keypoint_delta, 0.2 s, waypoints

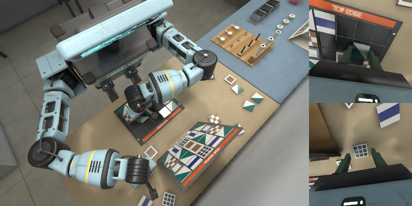R -87 733 18, 0 100 0, -69 0 -72, 62. L -106 729 276, 1 100 -1, -75 0 -66, 47. Base. Camera 774, -6 90 43, 100 7 0

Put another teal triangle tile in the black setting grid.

R501508499500500500499500501 L501506501506500504494500494 B500500500
